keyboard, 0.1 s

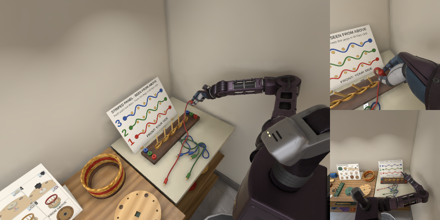R 105 685 778, -66 72 -19, -10 17 98, 3, tips 12 29 104, 14 52 105, 6 38 53, -9 36 47, -18 35 43. Base. Camera 908, -5 68 73, 100 8 0

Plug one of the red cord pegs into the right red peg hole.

> d7 f19 w13 i2 e3 j2 x3
